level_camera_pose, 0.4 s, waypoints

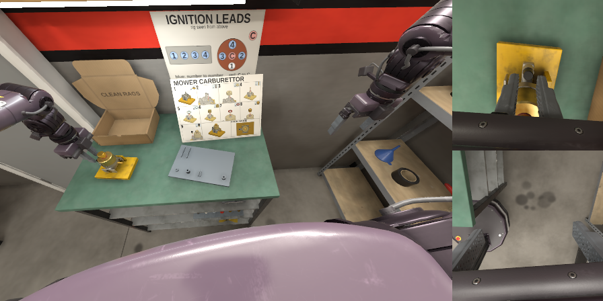R 404 365 343, 0 100 0, 98 0 18, 110. L -549 530 335, 0 100 0, 3 0 100, 21. Base. Camera 632, 0 82 57, 100 0 0
R601591336500600500598500518110 L363633334500600500503500600021 B500500500

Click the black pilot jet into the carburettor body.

L365619323500600500503500600050
